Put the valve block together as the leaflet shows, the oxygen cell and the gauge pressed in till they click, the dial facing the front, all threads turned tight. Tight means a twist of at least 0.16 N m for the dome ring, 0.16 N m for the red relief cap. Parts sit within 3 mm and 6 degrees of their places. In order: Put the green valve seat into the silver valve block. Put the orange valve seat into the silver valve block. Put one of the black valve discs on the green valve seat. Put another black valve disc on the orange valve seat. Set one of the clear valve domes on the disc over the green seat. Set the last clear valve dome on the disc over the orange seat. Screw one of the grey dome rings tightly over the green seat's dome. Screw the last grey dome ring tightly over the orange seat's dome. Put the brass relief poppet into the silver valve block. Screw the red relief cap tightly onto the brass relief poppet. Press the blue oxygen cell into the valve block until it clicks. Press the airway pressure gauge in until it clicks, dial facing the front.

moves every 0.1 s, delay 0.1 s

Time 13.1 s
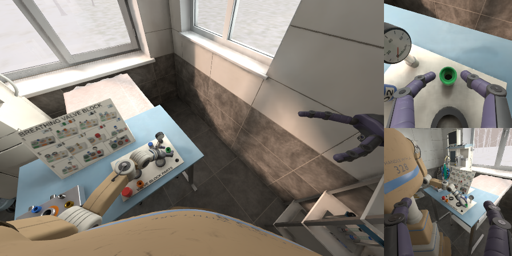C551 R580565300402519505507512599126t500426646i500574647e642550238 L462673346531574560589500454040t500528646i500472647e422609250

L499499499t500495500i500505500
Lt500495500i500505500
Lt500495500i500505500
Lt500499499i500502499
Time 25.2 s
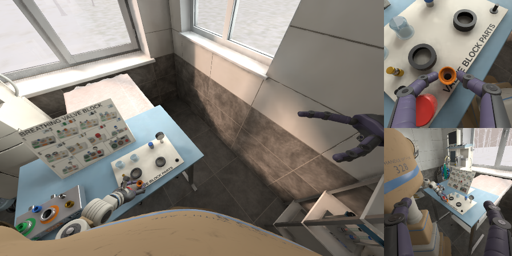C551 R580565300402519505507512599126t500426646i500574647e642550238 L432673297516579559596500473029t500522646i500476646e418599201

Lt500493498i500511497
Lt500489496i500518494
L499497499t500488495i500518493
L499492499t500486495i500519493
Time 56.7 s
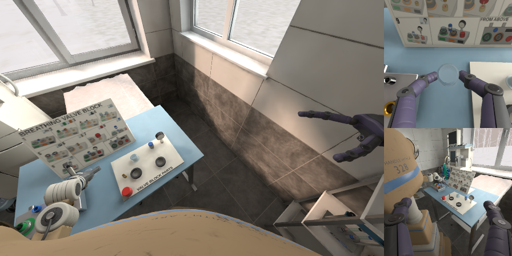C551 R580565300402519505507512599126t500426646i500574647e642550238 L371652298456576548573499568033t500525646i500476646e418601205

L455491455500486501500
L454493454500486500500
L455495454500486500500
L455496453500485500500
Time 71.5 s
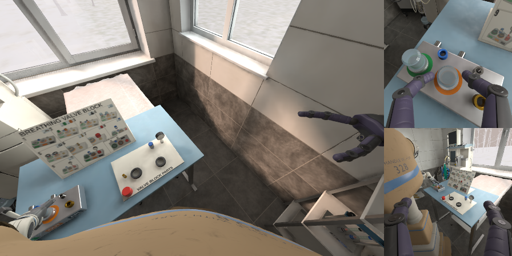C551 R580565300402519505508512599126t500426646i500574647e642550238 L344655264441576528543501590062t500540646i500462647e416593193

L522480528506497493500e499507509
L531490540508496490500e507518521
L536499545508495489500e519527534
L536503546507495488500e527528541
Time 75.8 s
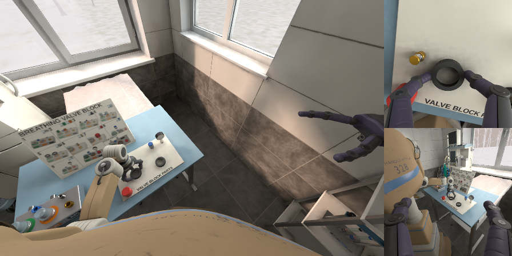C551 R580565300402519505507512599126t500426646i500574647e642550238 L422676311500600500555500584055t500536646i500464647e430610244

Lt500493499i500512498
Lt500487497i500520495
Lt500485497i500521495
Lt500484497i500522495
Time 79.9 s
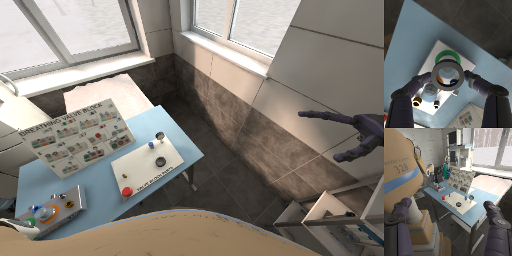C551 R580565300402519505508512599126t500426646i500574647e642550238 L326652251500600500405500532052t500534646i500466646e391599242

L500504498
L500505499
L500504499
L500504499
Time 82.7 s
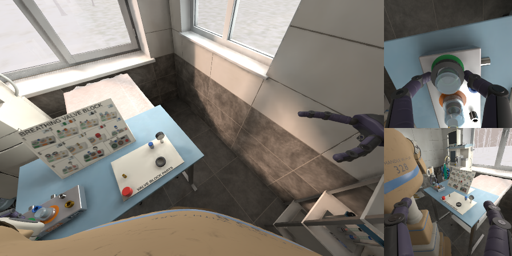C551 R580565300402519505507512599126t500426646i500574647e642550238 L325663251500600500471500596052t500534646i500465646e392600244

L501501499500558500500
L501501499501558499500
L500501499501557499500e493496493
L500501499500558500500
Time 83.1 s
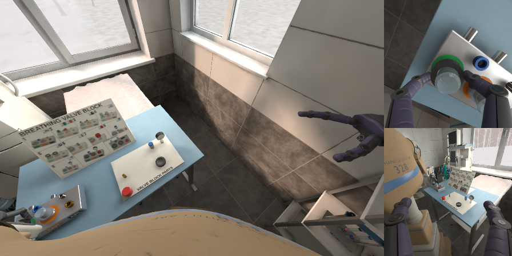C551 R580565300402519505508512599126t500426646i500574647e642550238 L326663251500600500551500586052t500533646i500465646e391599241

L501501499500558500500
L501501499501558499500
L500501499501558499500
L500501499501559500500e486490490
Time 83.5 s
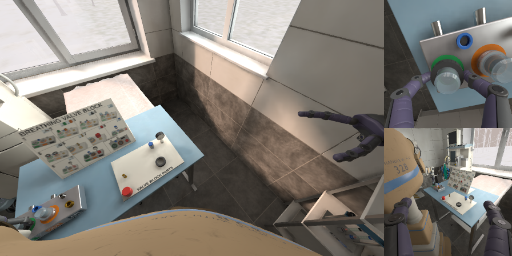C551 R580565300402519505508512599126t500426646i500574647e642550238 L326663251500600500598500520052t500533646i500465646e388597239

L500501499500559500500
L500501499500558499500
L500501499500557499500
L500501499501559499500
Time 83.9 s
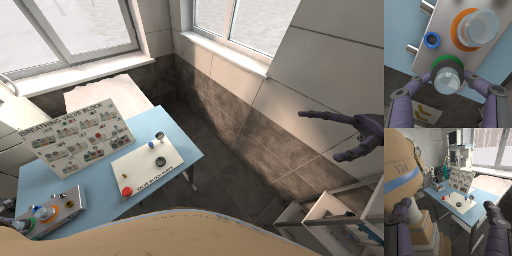C551 R580565300402519505507512599126t500426646i500574647e642550238 L326663251499600499580500440052t500534646i500465646e382592234

L500501499501558499500
L500501499500558499500
L500500499500558500500
L500500499500557500500
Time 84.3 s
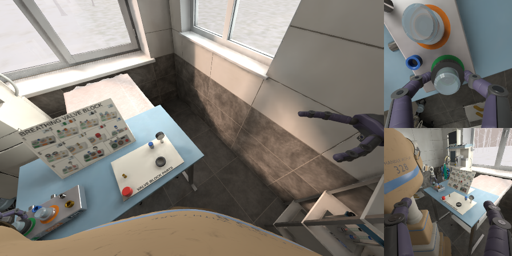C551 R580565300402519505507512599126t500426646i500574647e642550238 L326663251499600500509500400052t500534646i500465646e376585230

L500501499500558499500
L500501499500558499500
L500500499500557500500
L500500499500557500500e495492498
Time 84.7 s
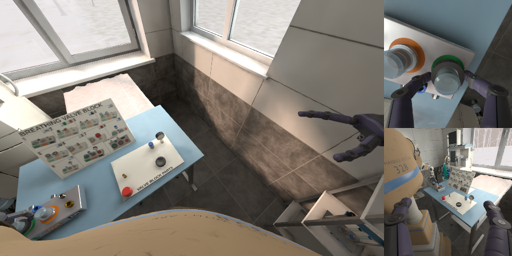C551 R580565300402519505508512599126t500426646i500574647e642550238 L326663251500600500432500427052t500534646i500466646e372580228

L500501499500558499500
L500501499500558500500
L500500499500558500500
L500500499500553500500
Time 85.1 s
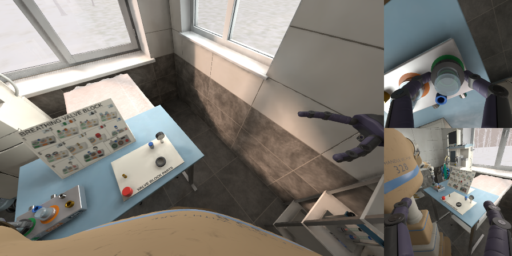C551 R580565300402519505508512599126t500426646i500574647e642550238 L326664251500600500400500502052t500534646i500466646e369576228

L500500499500534500500
L500500499500513500500
hold
hold
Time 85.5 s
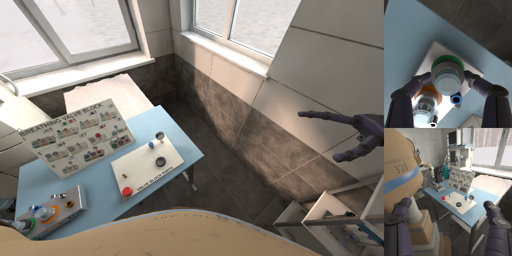C551 R580565300402519505508512599126t500426646i500574647e642550238 L326664251500600500405500532052t500534646i500465646e369574228

Lt500489498i500517497
L500500499500499500500t500496499i500506499
Lt500501500i500499500
L500500499500494500500t500503500i500497500e502505501
L500500499500474500500t500505500i500495500
L501500499501453500500t500507500i500494500
L501499498500443500500t500505500i500496500
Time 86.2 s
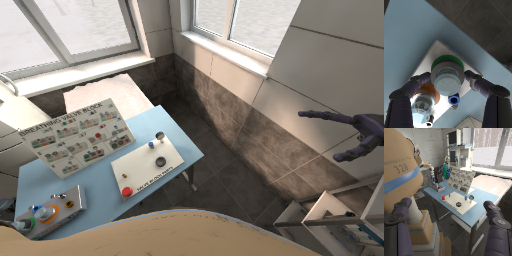C551 R580565300402519505508512599126t500426646i500574647e642550238 L326664251500600500400500507061t500539646i500461646e370577228

L501499499500442500500t500502500
L500499499500441500500e508511502
L500498499500441500500
L501499499500441500500
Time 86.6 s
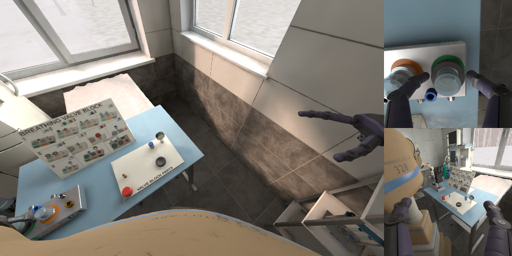C551 R580565300402519505508512599126t500426646i500574647e642550238 L326664251500600500430501429067t500542646i500458646e373581229

L501499499499442500500
L500499499500441500500e510513505
L500499499500442500500
L501499499500441500500
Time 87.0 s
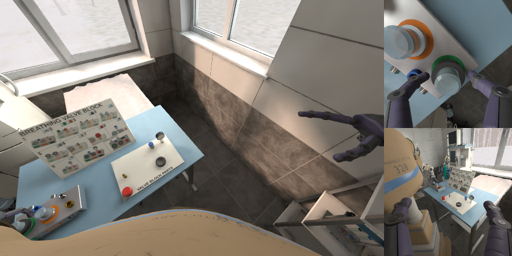C551 R580565300402519505508512599126t500426646i500574647e642550238 L326664251500600500507500400067t500542646i500458646e377586230

L500499499500440500500
L500499499500441501500
L500499499499441500500
L500499499499441500500
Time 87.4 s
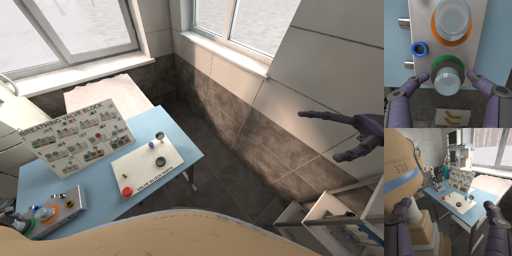C551 R580565300402519505508512599126t500426646i500574647e642550238 L326664251500600500581500442067t500542646i500458646e382592234

L500499499500442500500
L501499499500441501500
L501499499499442501500
L500499500499441500500
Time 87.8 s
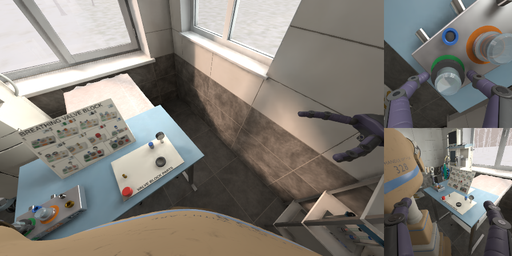C551 R580565300402519505508512599126t500426646i500574647e642550238 L326664251500600501597500524067t500542646i500458646e388597238

L500499500500442500500
L500499499499442500500
L500499499499441500500
L500499499499442501500
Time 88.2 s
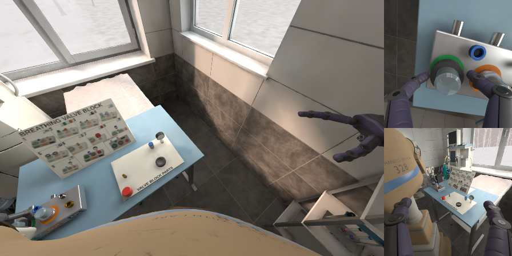C551 R580565300402519505508512599126t500426646i500574647e642550238 L326664251501600500544499590067t500542646i500458646e392599242

L500499499499442501500
L499499499500442500500
L499499499500443500500
L500499499499441500500
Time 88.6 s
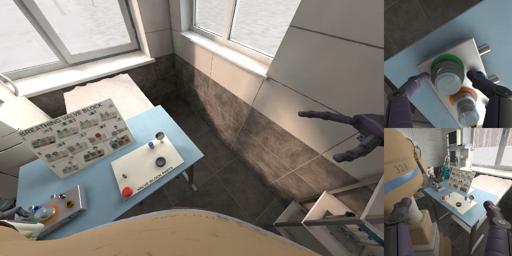C551 R580565300402519505508512599126t500426646i500574647e642550238 L326664251500600501461499592067t500542646i500458646e393599244

L500499499499442500500
L500499499499441500500e497498504
L500499499499446500500
L500499498500465500500
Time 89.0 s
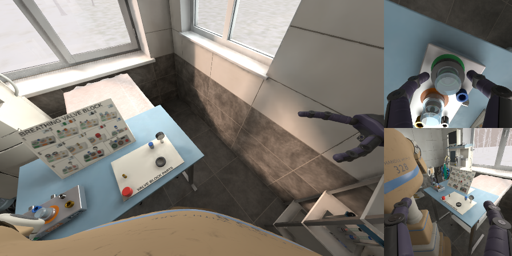C551 R580565300402519505508512599126t500426646i500574647e642550238 L326664251500600500405500531067t500542646i500458646e392599246

L500499499500486500500
L500499499
hold
Lt500495500i500505500
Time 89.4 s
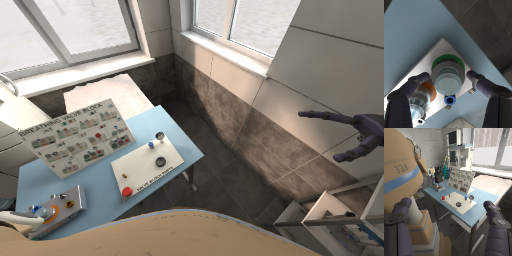C551 R580565300402519505508512599126t500426646i500574647e642550238 L326664251500600500400500510067t500542646i500458646e391598247

hold
Lt500495500i500505500
Lt500495500i500505500
Lt500495500i500505500
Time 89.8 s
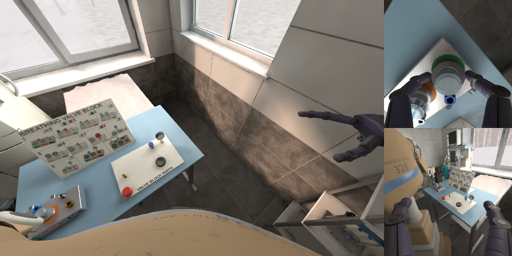C551 R580565300402519505508512599126t500426646i500574647e642550238 L326664251500600500401500510056t500537646i500464646e391598247

Lt500501500i500505500
Lt500495499i500507499
Lt500489498i500515497
L500499499500504500500t500484496i500521495
L500499499500524500500
L500499499500545500500t500484497i500521495
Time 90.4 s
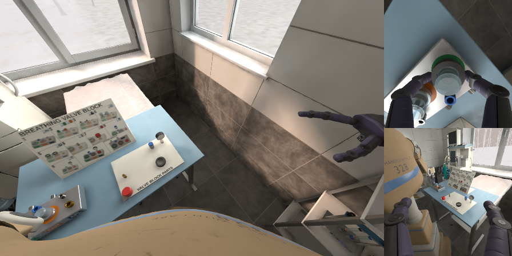C551 R580565300402519505508512599126t500426646i500574647e642550238 L326664251500600500401500516052t500535646i500466646e391599246

L500499499500555500500i500522495
L500499499501556500500t500485497
L500499499501556500500
L500499499501557500500
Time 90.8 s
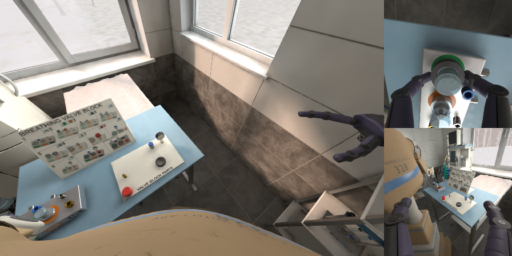C551 R580565300402519505507512599126t500426646i500574647e642550238 L326664251500600500443500582052t500534646i500466646e393600244

L500499499500556500500
L500499499500557500500
L500499499501556500500
L500499499501557500500
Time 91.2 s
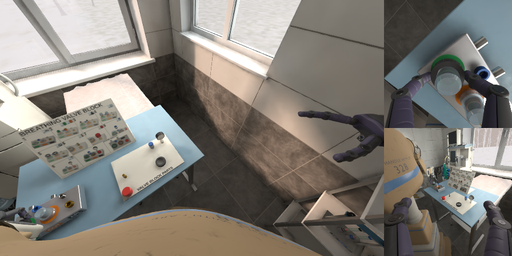C551 R580565300402519505508512599126t500426646i500574647e642550238 L326664251500600499523501597052t500534646i500466646e392600242

L500499499501556500500
L500499499501557500500
L500499500500557500500
L500499500500557500500e487491491
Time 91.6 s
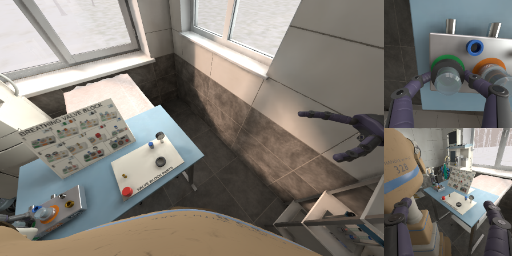C551 R580565300402519505508512599126t500426646i500574647e642550238 L326664251500600500587501549052t500534646i500466646e390598240

L500499499501556499500
L500499499501556499500
L500499500500557499500
L500499500500558499500
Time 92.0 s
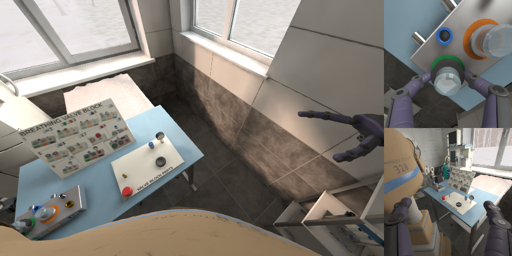C551 R580565300402519505508512599126t500426646i500574647e642550238 L326664251499600500595500469052t500534646i500466647e385594235

L500499500501558499500
L500499500501556499500
L501499500501557500500
L501499499500556500500
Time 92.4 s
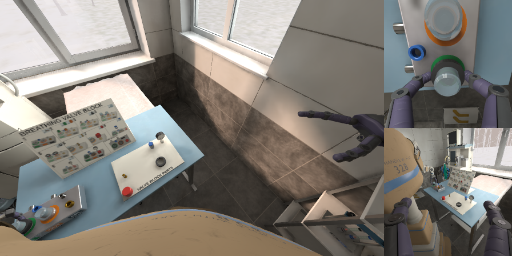C551 R580565300402519505507512599126t500426646i500574647e642550239 L326664251500600500539500408052t500534646i500466646e378588231

L501499499500557500500
L501499499500557499500
L501499499500556499500e491489498
L501499499500556500500
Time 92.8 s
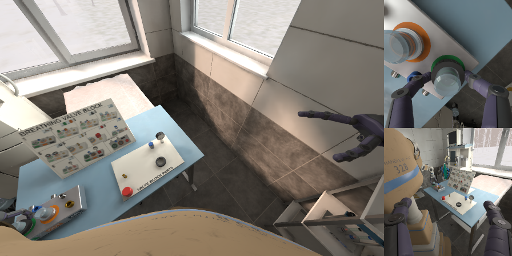C551 R580565300402519505508512599126t500426646i500574647e642550238 L326665251500600500458500409052t500534646i500466646e374582229

L501499499500558500500
L501499499500558500500
L501499499500556500500
L501499498500553500500
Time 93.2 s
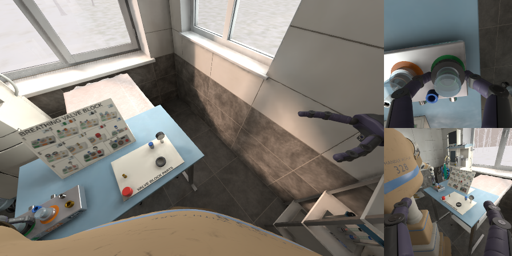C551 R580565300402519505508512599126t500426646i500574647e642550238 L326665251500600500404500471052t500534646i500466646e371577228

L500498498500533500500e498497499
L500499498500512500500
hold
hold
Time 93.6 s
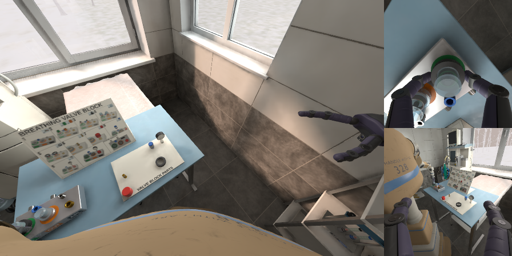C551 R580564300402519505508512599126t500426646i500574647e642550238 L326664251500600500401500511052t500534646i500466646e370576228

Lt500489498i500517497
L500499499500499500500t500496499i500506499
L501499499500498500500t500501500i500499500
L500499498500494500500t500503500i500497500
L500499498500476500500t500504500i500495500
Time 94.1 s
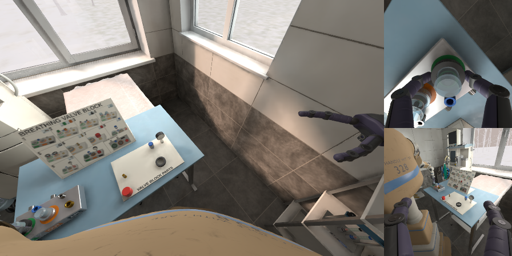C551 R580564300402519505508512599126t500426646i500574647e642550238 L326664251500600500400500509055t500536646i500465647e370577228

L500498499500457501500t500506500i500493500
L501498500500446501500t500504500i500496500
L500499500500444500500
L500499499500445500500e508511503
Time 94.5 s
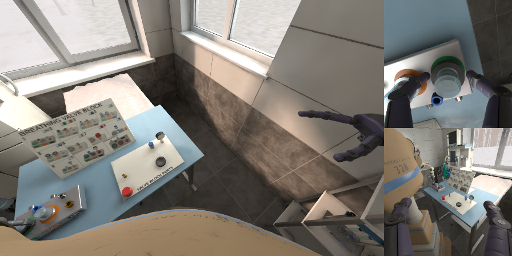C551 R580564300402519505508512599126t500426646i500574647e642550238 L326664251500600500414500449066t500542646i500459647e372579228

L500499500500445500500
L501499499500444500500
L500499499500445500500
L500499499500445501500e512514504
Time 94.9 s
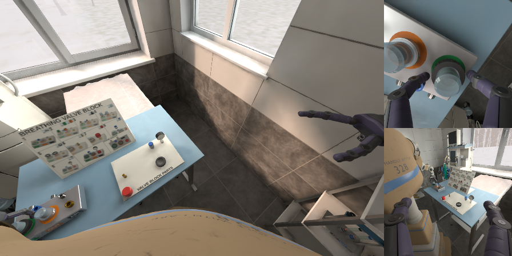C551 R580565300402519505508512599126t500426646i500574647e642550238 L326664251500600500478500403066t500542646i500459647e375584230

L501499499500444500500
L501499499500444500500
L500499499500444500500
L500499499499446500500
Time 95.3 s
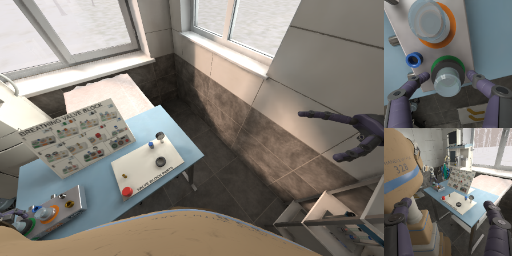C551 R580565300402519505508512599126t500426646i500574647e642550238 L326665251500600500557500418066t500542646i500459647e380590232

L500499499499446500500
L500499499500444501500
L500499499500445501500
L500499499500446500500
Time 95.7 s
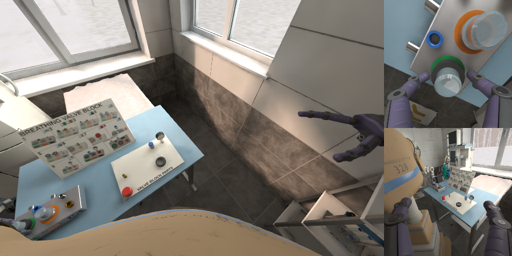C551 R580565300402519505508512599126t500426646i500574647e642550238 L326665251500600501599500484066t500542646i500459647e386595237

L500499499499448500500
L501499499499467500500
hold
L500499499500499501500
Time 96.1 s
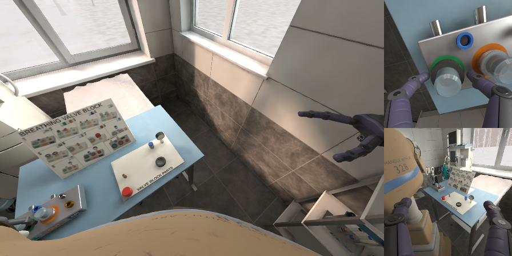C551 R580565300402519505508512599126t500426646i500574647e642550238 L326664251501600500591499542066t500542646i500459647e389598239

hold
hold
Lt500495500i500505500
hold
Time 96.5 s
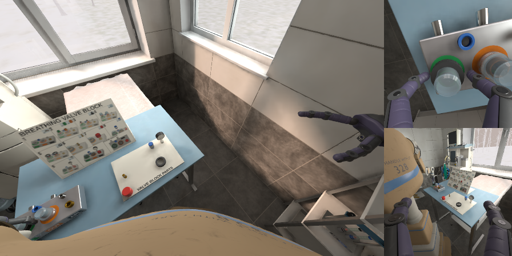C551 R580565300402519505508512599126t500426646i500574647e642550238 L326664251500600500591500542064t500541646i500460647e390598239

Lt500495500i500505500
Lt500495500i500505500
Lt500495500i500501500
Lt500499500
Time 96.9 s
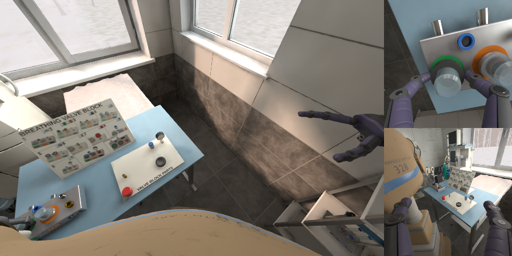C551 R580565300402519505508512599126t500426646i500574647e642550238 L326664251500600500591500542056t500535646i500463647e389598239

L500499499t500496499i500507499
Lt500492499i500514498
L500499499500503500500t500489498i500518497
L500499499500523500500
L500499499500544500500t500489498i500518497
L500499499500554500500
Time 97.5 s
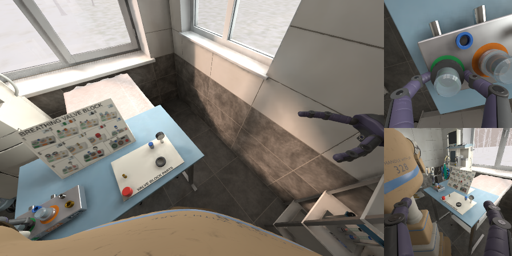C551 R580565300402519505508512599126t500426646i500574647e642550238 L326665251500600500598500521053t500534646i500465647e388597238

L500499499500555500500
L500499499500555499500
L500499499501555499500
L500499499501557499500
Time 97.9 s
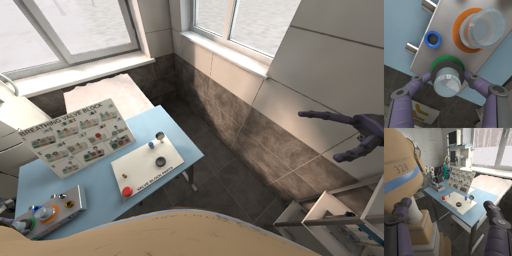C551 R580565300402519505507512599126t500426646i500574647e642550238 L326665251500600499583500443053t500534646i500465647e382592234

L500499499501556500500
L500499499500555500500
L500499499500555500500
L500499499500555499500
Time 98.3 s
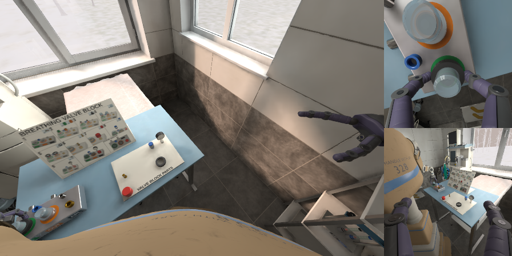C551 R580565300402519505508512599126t500426646i500574647e642550238 L326665251499600500514500401053t500535646i500465647e377586230

L500499499500556499500
L500499499500556500500
L500499499501554500500
L500499499501551500500
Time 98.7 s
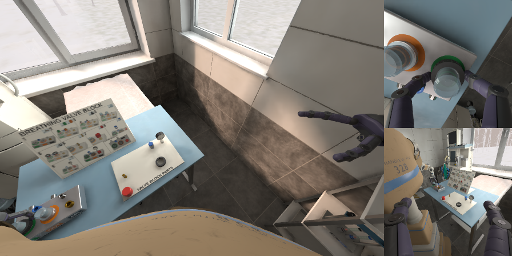C551 R580565300402519505508512599126t500426646i500574647e642550238 L326665251500600500437500422053t500535646i500465647e373580228

L500499499500544500500e496495500
L501499499500537500500
L501499499500530500500
L501499499500517500500
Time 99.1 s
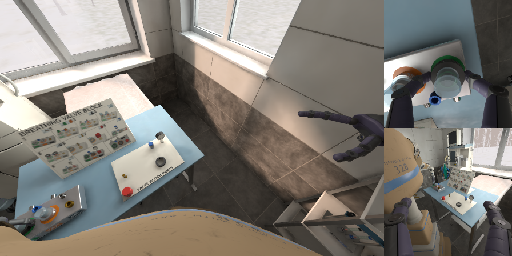C551 R580565300402519505508512599126t500426646i500574647e642550238 L326665251500600500404500473053t500535646i500466647e371578228

hold
hold
L500499499500509500500t500486497i500519496
L500499499500516500500t500483496i500522494
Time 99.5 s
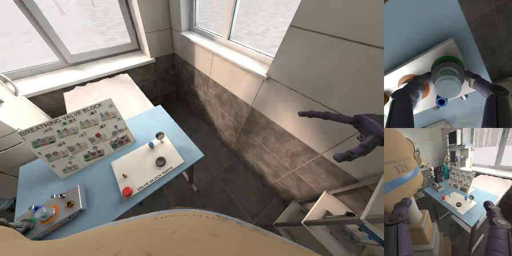C551 R580565300402519505508512599126t500426646i500574647e642550238 L326665251500600500401500484052t500535646i500466647e371578228

L500499499500512500500i500523494
L501499499500504500500
hold
hold
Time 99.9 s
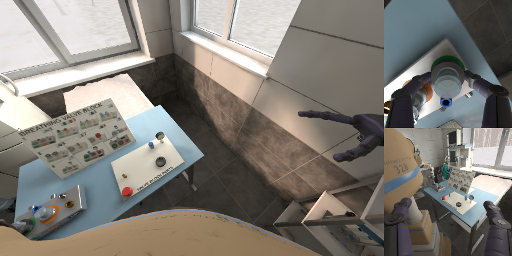C551 R580565300402519505508512599126t500426646i500574647e642550238 L326665251500600500400500498052t500534646i500466647e370577228

L501498499500515500500t500481495i500526492
L501498499500527500500t500479495i500528492
L500499499500521500500t500479494i500529491
hold
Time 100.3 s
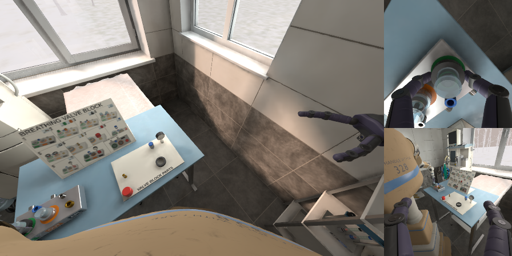C551 R580565300402519505508512599126t500426646i500574647e643550238 L326665251500600500402500521052t500534646i500466647e370576228

L501498499
hold
hold
L501498499501521500500t500477494i500532490
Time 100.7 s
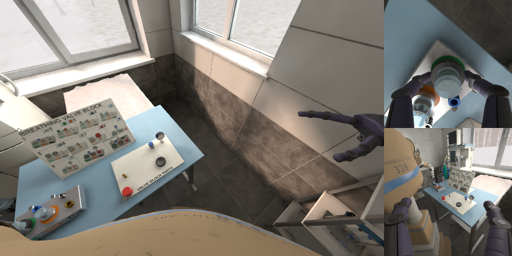C551 R580565300402519505508512599126t500426646i500574647e643550238 L326665251500600500403500524052t500534646i500466647e370576228

L501498499501538500500t500475493i500534489
L501498499500529500500i500535488
L501498499500512500500
hold
